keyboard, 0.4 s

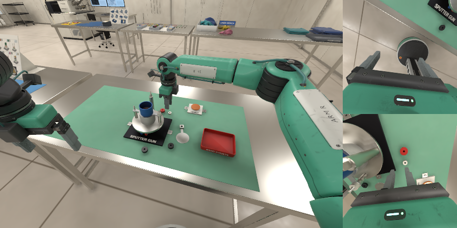R -14 422 529, -1 100 0, 33 1 94, 29. L -307 296 199, 0 100 0, 100 0 3, 110. Camera 503, 0 68 74, 100 0 0

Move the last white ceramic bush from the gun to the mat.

R> a23 r58 s61 q26
